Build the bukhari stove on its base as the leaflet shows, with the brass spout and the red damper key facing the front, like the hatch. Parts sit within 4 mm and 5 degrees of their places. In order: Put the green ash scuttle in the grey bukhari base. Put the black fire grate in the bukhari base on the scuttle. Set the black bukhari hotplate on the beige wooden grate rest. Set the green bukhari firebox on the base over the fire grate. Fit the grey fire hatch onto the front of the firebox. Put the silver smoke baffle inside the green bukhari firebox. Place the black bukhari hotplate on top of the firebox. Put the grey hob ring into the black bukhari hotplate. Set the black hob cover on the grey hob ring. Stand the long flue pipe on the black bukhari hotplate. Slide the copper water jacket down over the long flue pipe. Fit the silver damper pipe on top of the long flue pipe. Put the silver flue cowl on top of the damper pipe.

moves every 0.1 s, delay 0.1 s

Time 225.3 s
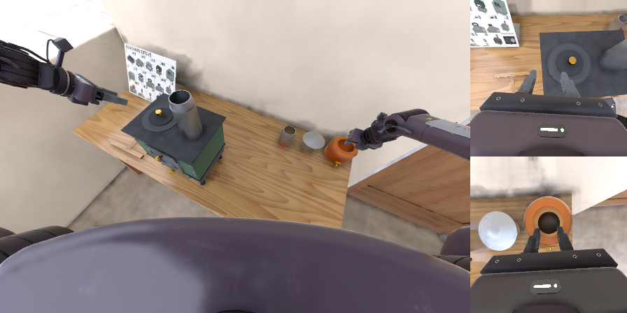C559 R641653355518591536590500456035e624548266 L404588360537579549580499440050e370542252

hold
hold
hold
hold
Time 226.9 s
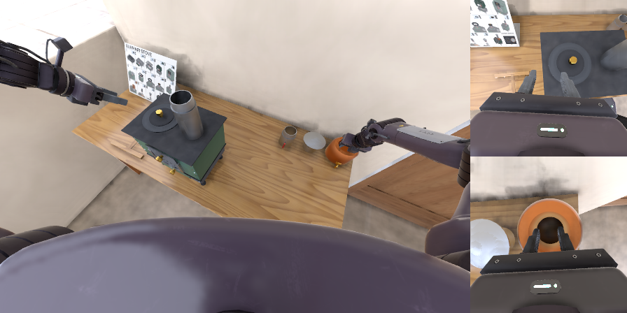C559 R644667360518591536589500454044e617557275 L404588359537579549580499440050e370543251

hold
hold
hold
hold
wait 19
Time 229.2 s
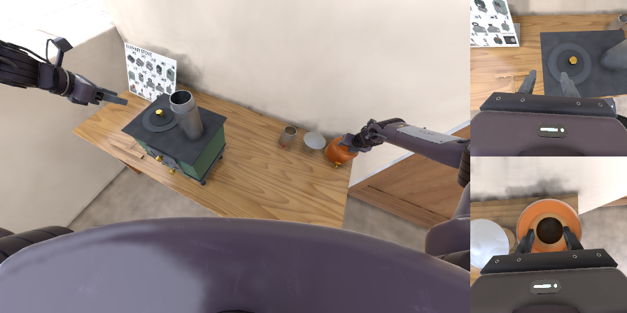C559 R644667360519591536589500454059e617557275 L404588359537579549580499440050e370543251

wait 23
R500498499
R500490499
R500481499
R500477499
R500479498
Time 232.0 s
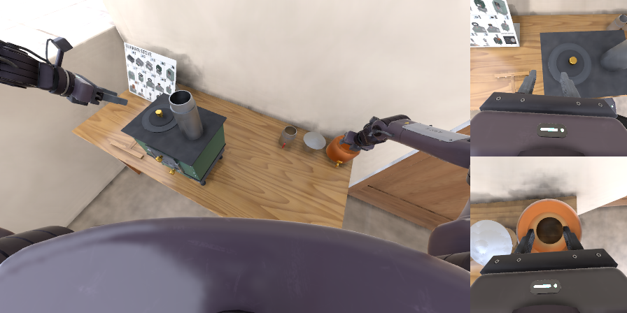C559 R644662359519591536589500454059e618555274 L404588359537579549580499440050e370543251

R499486499500500500500
hold
R499497500
hold
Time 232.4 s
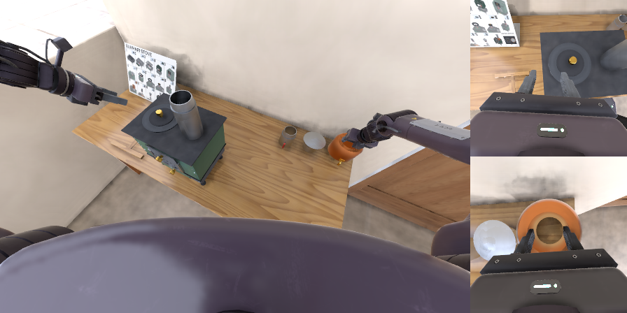C559 R644658359518591536589500454059e620552272 L404587359537579549580499440050e370543251

hold
hold
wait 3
R499495499 L499497499
R499490498e498492503 L499493499e501492503
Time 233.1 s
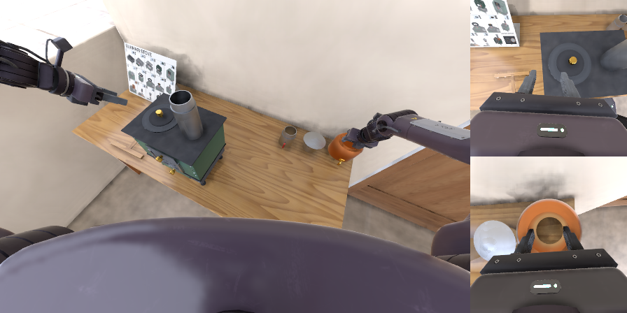C559 R643658359518591536589500454059e620552272 L404587359537579549580499440050e370543251

R500484498e498486504 L500487498e500485503
R499480499e497482504 L500482498e500481503
R499476499e498480503 L499478498e501479503
R499472499e500478501 L499474498e501477504
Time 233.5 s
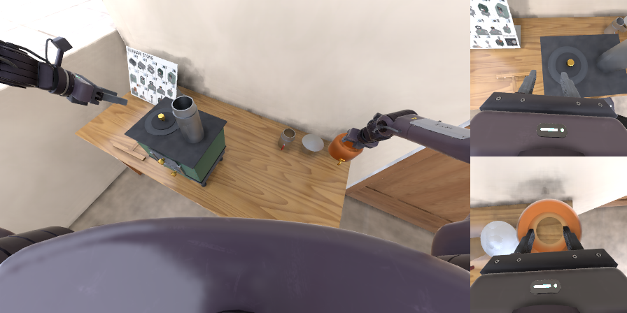C559 R643658359518591536589500454059e620553272 L404587359537579549580500440050e370544251

R500473498e500478501 L499475499e501478504
R499476498e499481501 L499478499e501480504
R499479498e499484502 L500481498e501481504
R499480499e498483503 L500483498e501481503
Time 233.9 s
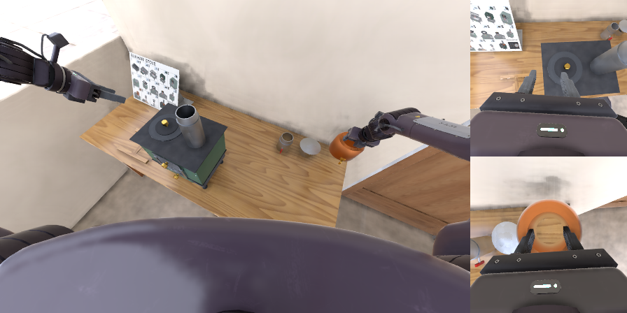C559 R643656360518591536589500454059e620551272 L404585359537579549580500440050e370543251

R500480499e498483503 L499483499e501481503
R499479499e498484502 L499482499e501481503
R499479498e498483502 L499482498e501481503
R499478498e498481503 L499480498e501480503
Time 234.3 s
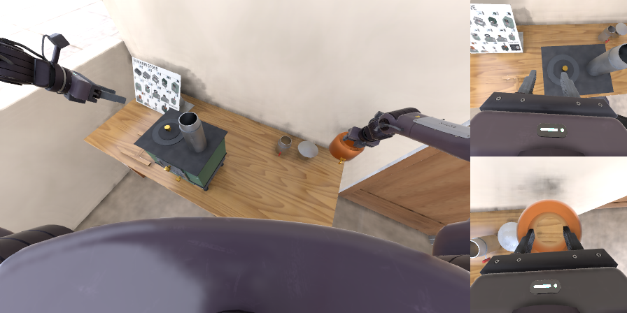C559 R643656359518591536589500454059e620552272 L404586359537579549580499440050e370543251

R499478499e498482503 L500480498e501480504
R499479499e498483503 L500481499e501480504
R500479498e498483503 L499482499e501480504
R500478498e498482503 L499480498e501479503
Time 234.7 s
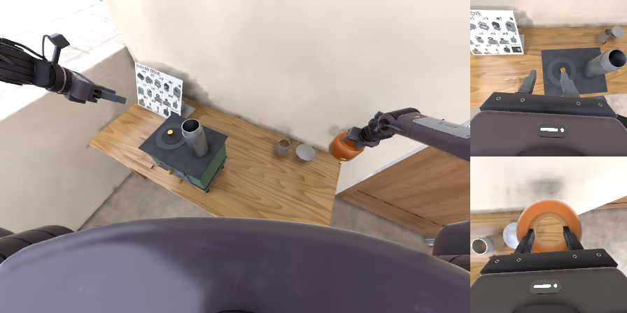C559 R643656359518591536589500454059e620552272 L404586359537579549580499440050e370543251

R499477498e498480503 L499480498e501478503
R499476499e498479503 L499478498e501477504
R499476499e498480503 L499478498e501478504
R499477498e498481503 L500480498e501479504
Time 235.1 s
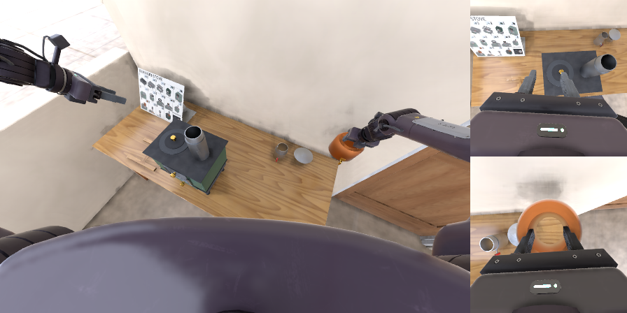C559 R644657359518591536589500454059e620552272 L404586359537579549580499440050e370544251

R499479498e498482503 L500482499e501479503
R499483499e496484505 L499486498e500479503
R499488499e497489505 L499490498e500486503
L499496498e501494503
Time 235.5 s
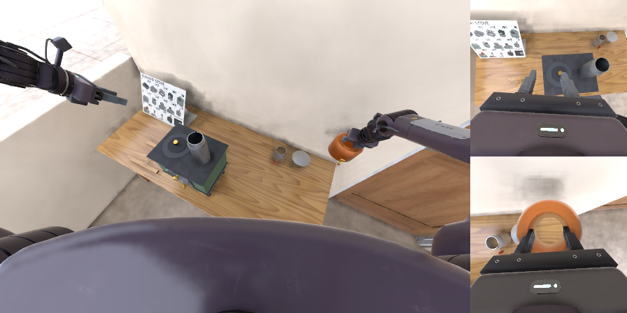C559 R643659359518591536589500454059e620553272 L404588359537579549580499440050e370544251

hold
hold
hold
hold
R489500492
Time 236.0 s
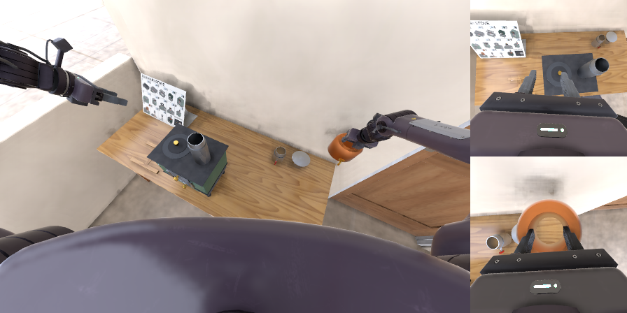C559 R643659359518591536589500454059e619552272 L404588359537579549580499440050e370543250

R476505486
R465510481
R458513477
R454515476
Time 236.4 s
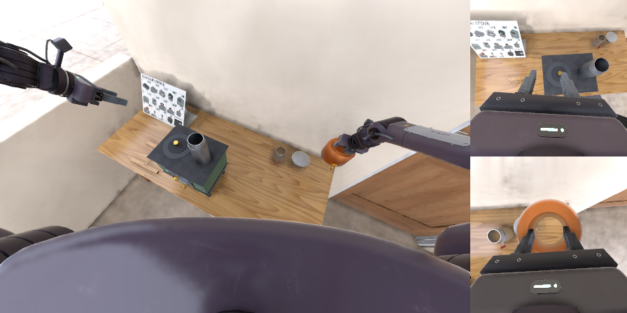C559 R632663353519591536589500454059e621552269 L404588359537579549580500440050e370543250

R454515477
R454515476
R454515476e495507507
R454516476499500500500e492507512
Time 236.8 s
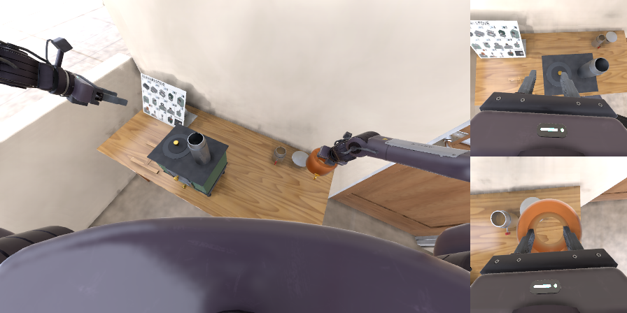C559 R612671344519591536589500454059e622554268 L404588359537579549580499440050e370543251

R455515477e491508513
R455515476
R455516476
R455516476
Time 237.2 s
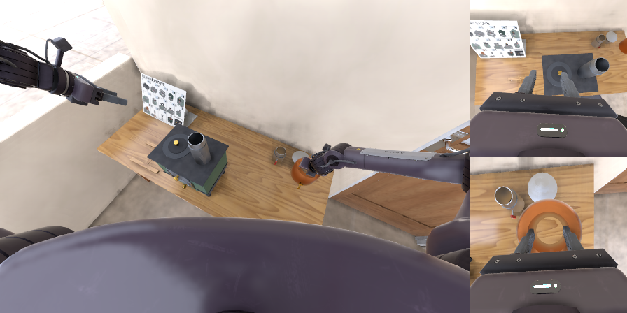C559 R591679334519592535589499454059e619558273 L404588359537579549580499440050e370543251

R455515476
R454515476500499500500
R455516476
R456516476e475522515
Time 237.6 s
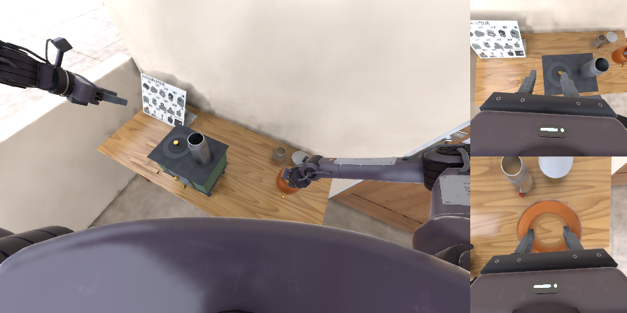C559 R571687324519591536589499454059e612567279 L404588359537579549580499440050e370543251

R455515477e472523514
R455515477e471526510
R455516476e470528507
R456516476e468528504
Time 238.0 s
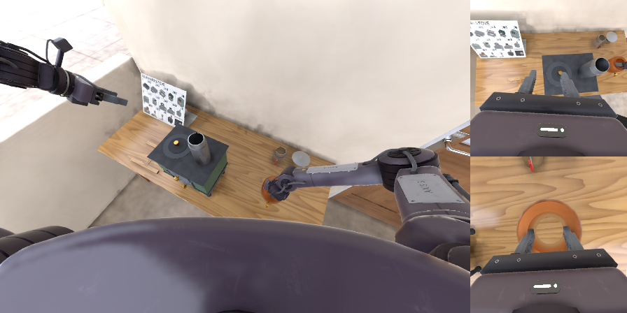C559 R551695314519591536589499454059e600578284 L404588359537579549580499440050e370543251

R456515476
R456515476
R455515476
R457516477
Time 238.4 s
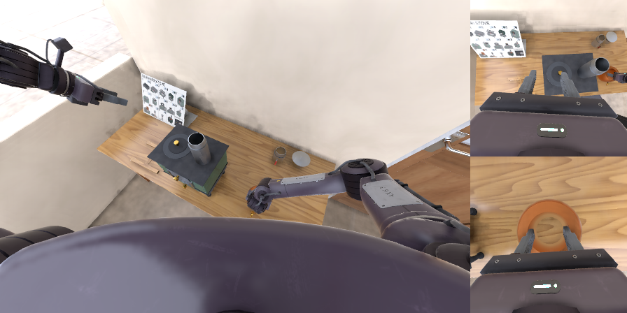C559 R531703305519591536589499454059e585591285 L405588359537579549580499440050e371543251

R462517479
R475518486
R489517493
R498513498
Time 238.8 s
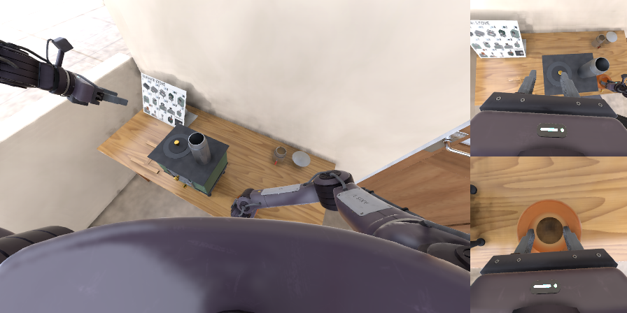C559 R517712298519591536589499454059e571601281 L405588359537579549580499440050e371543251

R500508499
R501506499
R501505498
hold
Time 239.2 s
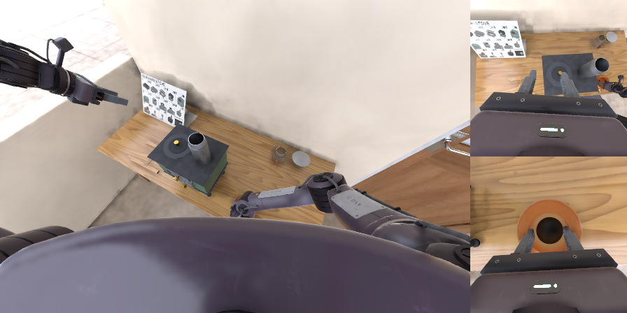C559 R516716298519592536589499454059e566602280 L405588359537579549580499440050e371543251

R501500498499500500500
hold
R501500499499500500490
R501500499499500500490
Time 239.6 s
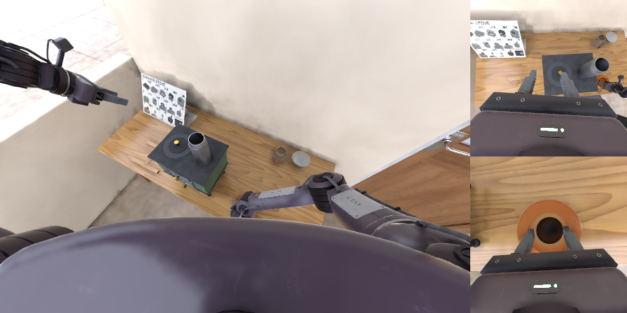C559 R517717298519591536589500454059e566602280 L405588359537579549580499440050e371543251

R501500499499500499490
hold
R501500499499500500489
hold
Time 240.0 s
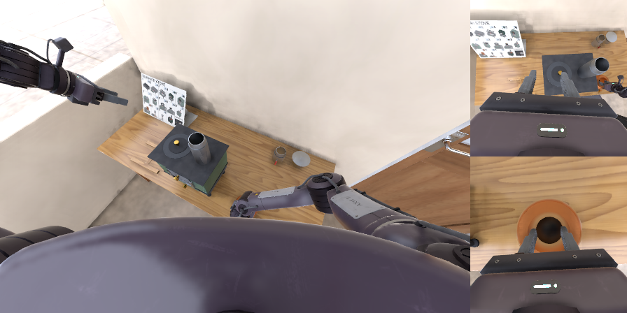C559 R516717298519592535589499454049e566602280 L405588359537579549580499440050e371543251

hold
hold
hold
hold
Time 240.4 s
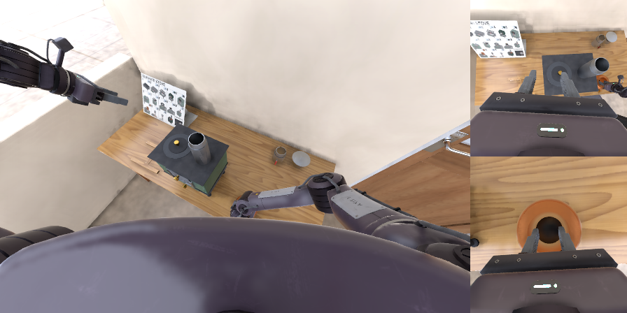C559 R517717298519592535589499454040e566602280 L405588359537579549580499440050e371543251

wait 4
R502500498
hold
hold
hold
R498488495 L510506492500502501510
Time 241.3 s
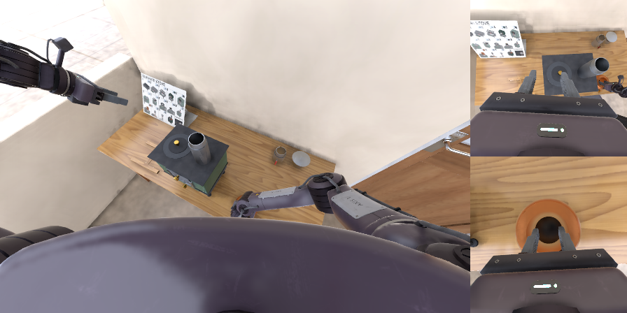C559 R517717297519592535589499454040e567602280 L405588359537579549580499440050e371543251

R496477489 L520514485499503502500
R497472482499502503500 L528520478499505502500
R501471475498505507520 L534524474499506503500
R504477470496507511500e530493498 L537527472498507504500
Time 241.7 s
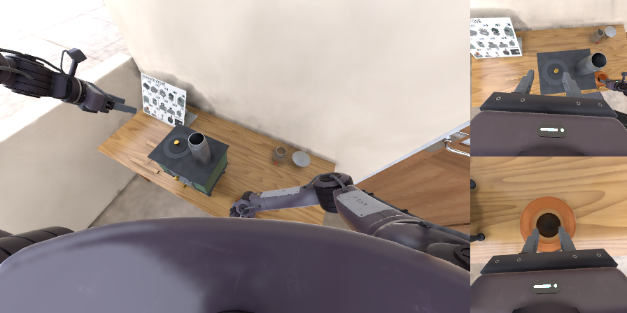C559 R516709293518592534588500453040e572602280 L412594354538580547577500436060e371544248

R507486468495509513500e530490499 L538528471498507503500
R509491469495510514500 L536528472498507503500
R510491471495510514500 L536528472498507503500
R512492475494510513500 L536528472498507503500
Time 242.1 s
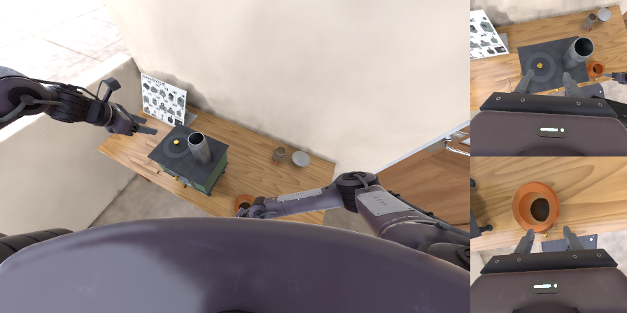C559 R518701280504596526580513442060e586597279 L428606342538583540570503429060e370545246

R514494481493510513500 L537528472499507503500
R520496493493510513500 L537528472499507503500
R525498503493510513500 L536528472498507503500
R527500510492510513500 L536528472498507503500
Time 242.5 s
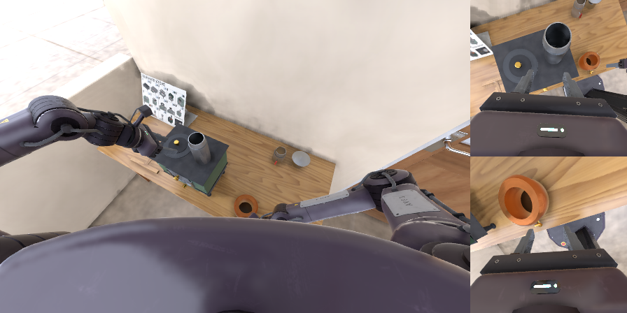C559 R524698273488598518566521428060e600589277 L444619330538586534562504422060e370546250

R525502513491509512500 L536528472498507503500e506498531
R520505518490509511500 L535529472498507503500
R515508521489509511500 L534530474499507503500
R511509525489509511500e500496504 L533532473499506503500
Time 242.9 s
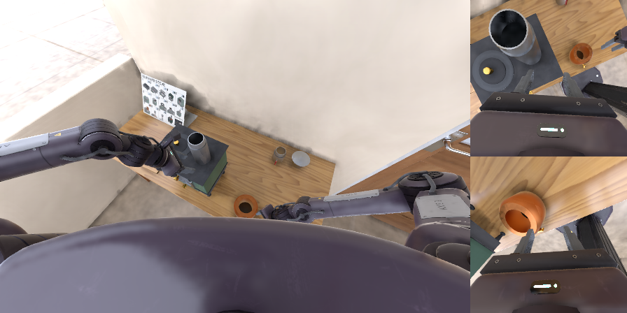C559 R534700279471596508551522417060e610581271 L459633318537589528553504415060e373545263

R508509526489509510500 L532533474498506502500
R508510526488509510500 L531535476498506502500
R507510525488509510500 L530536476499506502500
R507510525489509509500 L530536477499505501500
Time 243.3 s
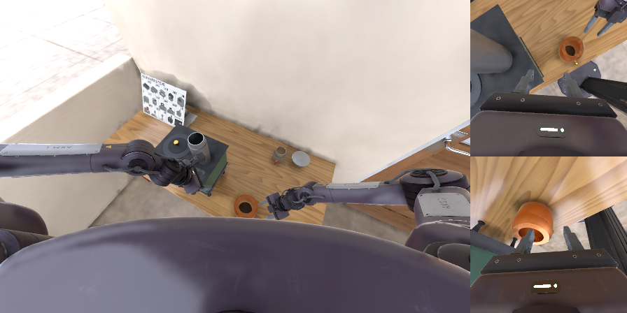C559 R538704290456590496535513407060e609581273 L473648306535591522544504411060e382551280

R506509524490508509500 L529537477499505501500e531526530
R505507519492506507500 L528538477499505501500e534527527
R503504513494505505500 L528538478499505501500e534530521
R501502506 L527539478498506501500e535531516
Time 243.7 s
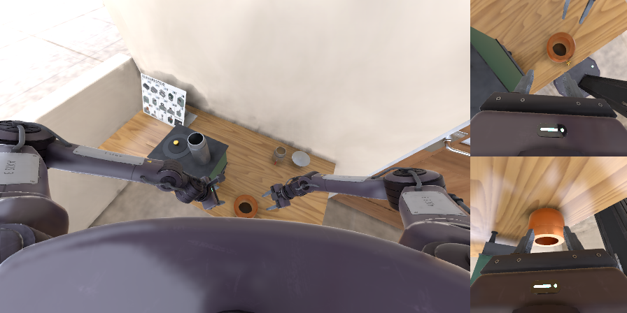C559 R541708301444582489522502403060e603585275 L486665296535592517537503407060e395563293

R500500501 L524540480498506501500e534530511
L516544486499506501500
L507547493499506501500e518531494
L495548502499505501500
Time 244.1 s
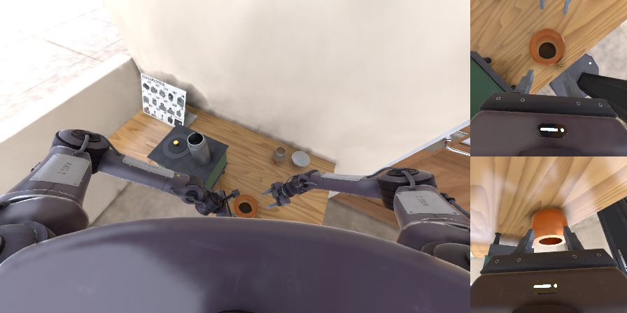C559 R541709302442581488520500402060e602587276 L496684288534593512528502404060e410577298

L486543508499505501500
L485532510499504500500e503512493
L488522507499502500500e498511490
L493510503e498506493
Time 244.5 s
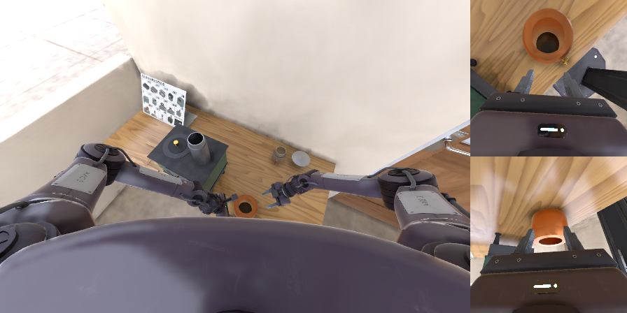C559 R542709302442581488520500402060e602586276 L493703291534594507521500402060e414586294

L497502500e499502498
hold
hold
hold
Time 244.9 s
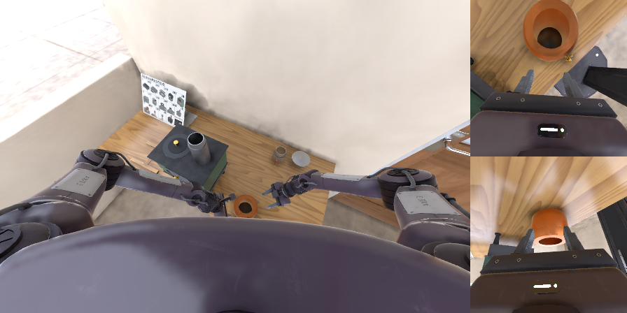C559 R541709302442581488520500402060e602586276 L491706292533594507520500402060e413588292

hold
hold
R499499499
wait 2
R493511498 L502509500500501500500
R487523497 L504520501
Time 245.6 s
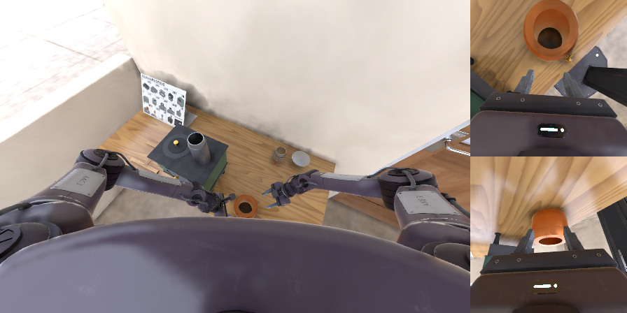C559 R541709302442581488520500402060e602586276 L491706292533594507521500402060e413588292

R483529495 L505527501
R481528496500501500500 L506530502
R481520495 L510526502
R483510495 L512518501500501500500
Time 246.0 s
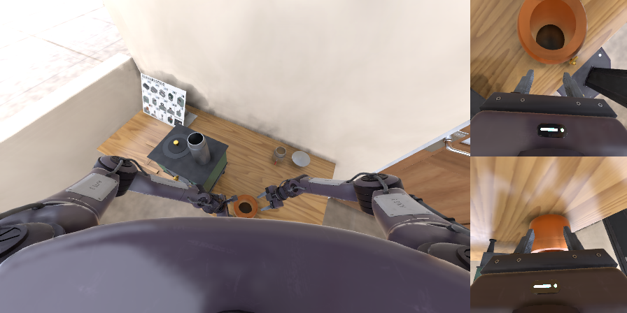C559 R534721301442580488520500402060e591596276 L494717293533594506520500402060e420595290

R486503496 L513510502e519507500
R487500496 L512504502e515503501
R488500496 L513501502e512503501
L517500503
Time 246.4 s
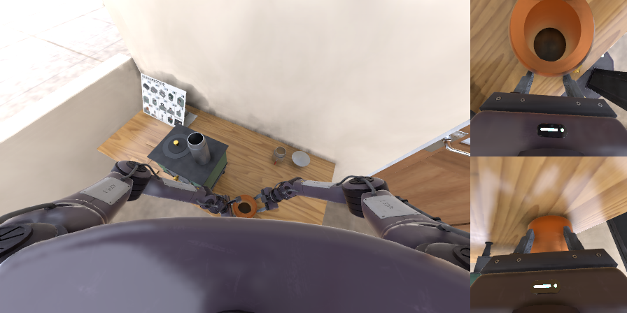C559 R530724301443581489519500402061e587599276 L497723294532595506519500402061e427598289

hold
L518499503
R487499496 L517499503
hold
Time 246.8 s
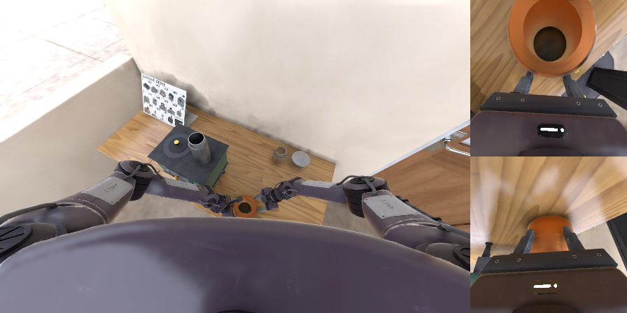C559 R531724301444582489519500402061e588598276 L498723294530595505518500402062e429599290

hold
R487489496 L517488503
R487478496 L517478503
R485473496 L515472503
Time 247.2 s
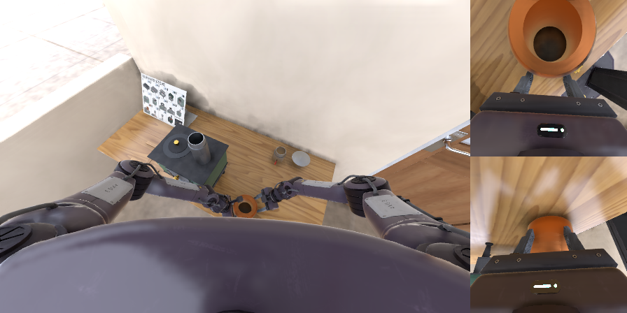C559 R531722301444582489519500402061e589597276 L499722294530595505518499402062e429598290

R484475495 L514473502
R484483495 L514481502
hold
R484496495499499504500
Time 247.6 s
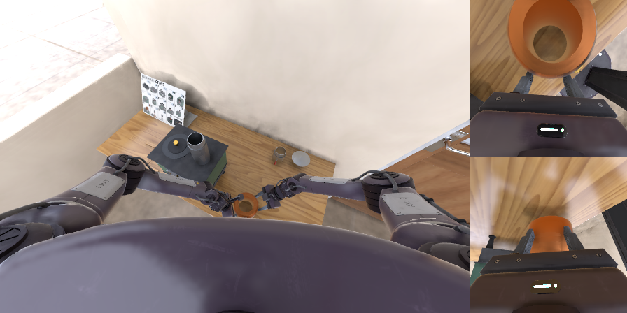C559 R531714301445583490519500402061e596592276 L498714294529595505518500402062e424594292

hold
R484494496 L514492503
R483484496e501494505 L513481503e497492506
R482472497 L512469505e491485509
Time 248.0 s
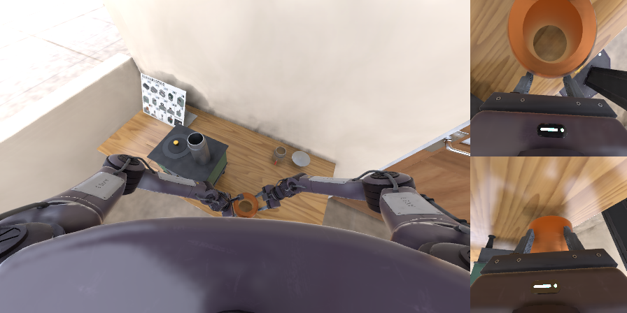C559 R531714300445583489519500402061e596592276 L498714294529595505518499402062e423594292

R482460499 L511457506e484480509
R480451499 L510449506e480477509
R480447500 L509445507e480474509
R480445500 L509443507e481474507
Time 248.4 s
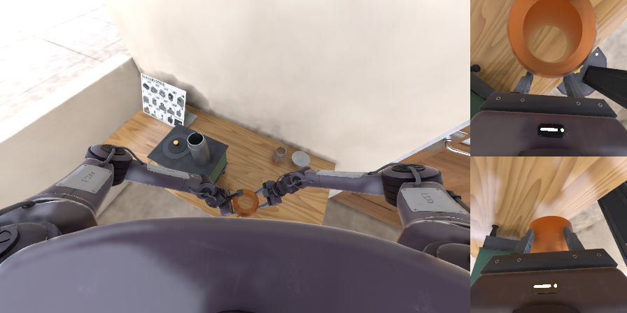C559 R530699302445583489519500402061e604582277 L497699295529596505518500402062e416586295

R480445499499500505500 L509443507e483474505
R480445499 L509443507501500495500e485474505
R480445500 L509443507e486475504
R480445500499499505500 L509443507e487474503
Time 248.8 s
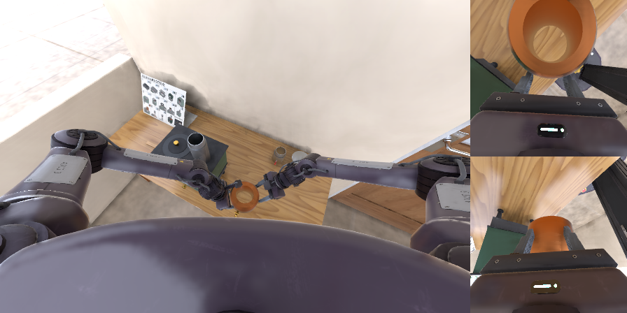C559 R528677304445583490518500402061e612571275 L495677297529596505518500402062e408574298

R480444500 L509442507
R480445499 L509442507501500495500
R480445499 L509443506
R480445499499499505500 L509444506
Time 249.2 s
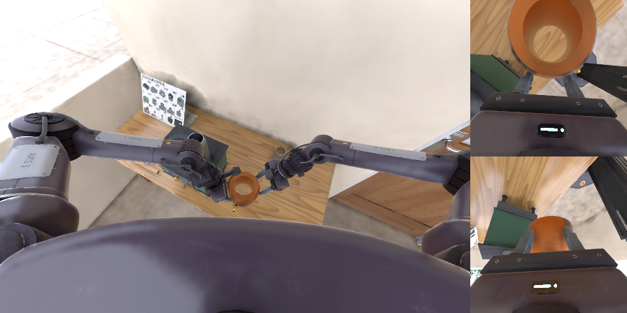C559 R525654306445583489518500402061e617562273 L493654299528596504518499402062e403562299

R480445499 L509444506e493471500
R480445499e501483503 L509443506
R480446499499500505500e500484503 L509443506
R481445499e499484505 L509443507
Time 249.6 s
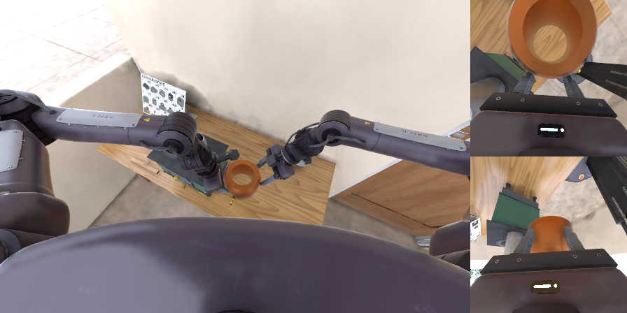C559 R523631308445583489518499402061e620553272 L491631301528596504518499402062e399549299

R481446499e498485505 L509444506501500494500
R480446499499499505500e496486506 L508445506
R480446499e496485506 L508445506e495473491
R481446499e495485507 L508444507502500494500e495467489
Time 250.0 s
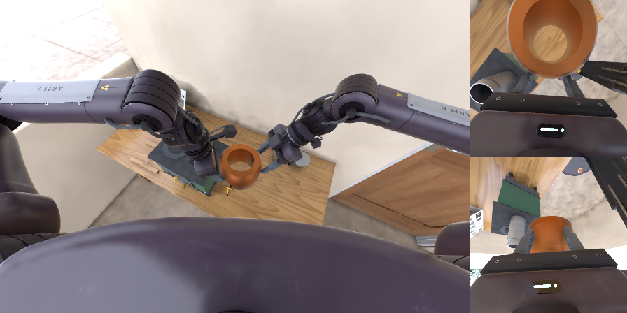C559 R521608310444582488518499402061e620544273 L488607303527596503518498402062e397536296

R479447501500500505500e493484509 L507444508e495467486
R476450503 L503447510502500494500e494467480
R469455509 L496452517502500494500e490473477
R461463515 L488460523e488480475
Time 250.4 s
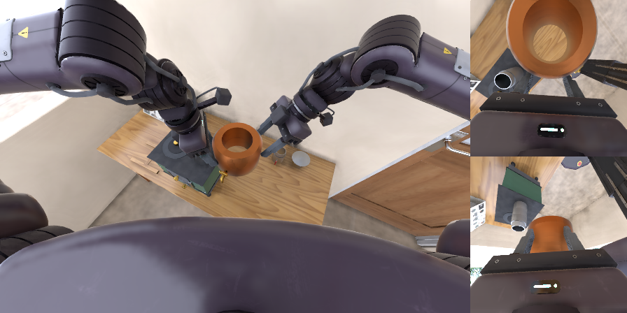C559 R518586312444582488518498402061e617537276 L485586306527596503518498402062e394521290

R453479522499500505500 L480476530502500494500e486487475
R447492527 L474490535e487497480
R445499528 L473498536e489501485
R446502527 L473501535e491507491
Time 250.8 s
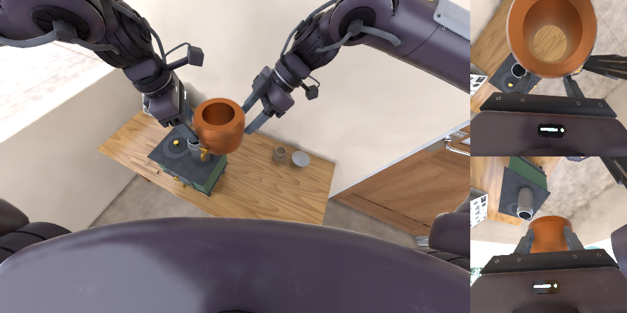C559 R505577324443581488517497402061e605531288 L472576318527596502517497402062e389514280

R449513524 L477510532503500495500
R453524520 L481522528
R458531516 L486531524
R462535513 L490536522
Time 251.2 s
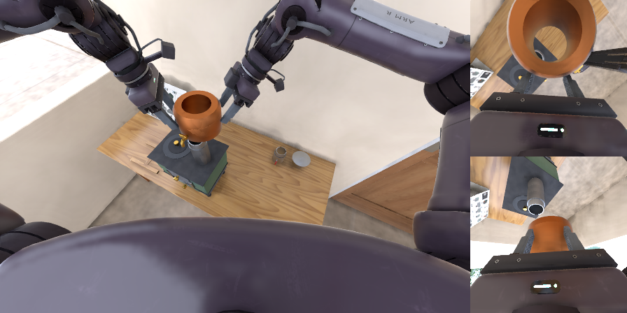C559 R489584337443582487517497402061e589531299 L457583331527596502517497402062e386518276

R465536511501500506500 L493536519502500496500
R467534508 L496534516
R474527502 L503528510e501509506
R480518496 L509519505
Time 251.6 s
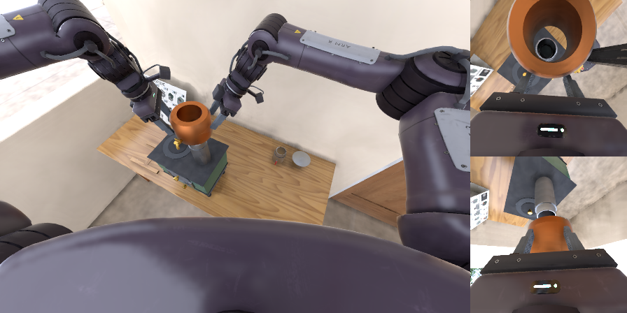C559 R480601345443581487517497402061e578539304 L448600339527596502517497402062e384525278

R485507493 L513507502
R486499492
hold
hold
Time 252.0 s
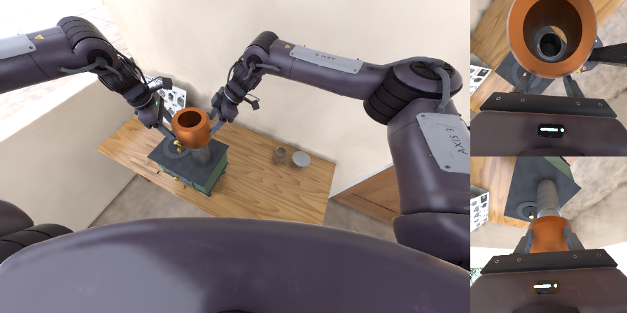C559 R479607346443581488517497401061e576542304 L446606340527596502517497402062e384526278

hold
R485502493502498503500 L514503500503499494500
R485508492503498502500 L514510498505499493500
R485509491503498503500 L514511498504499493500
